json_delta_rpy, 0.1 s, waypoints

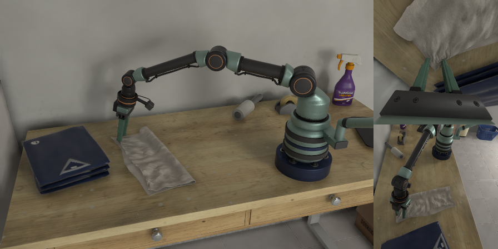R 566 -292 26, 20 -11 -97, 43 90 -1, 30. Camera 587 870 718, -19 -85 -50, -97 23 -1

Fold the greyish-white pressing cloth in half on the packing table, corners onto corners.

{"arm": {"position": {"x": -1.2, "y": 0.5, "z": 5.4}, "rotation": {"roll": 0.0, "pitch": 0.5, "yaw": 0.0}}}
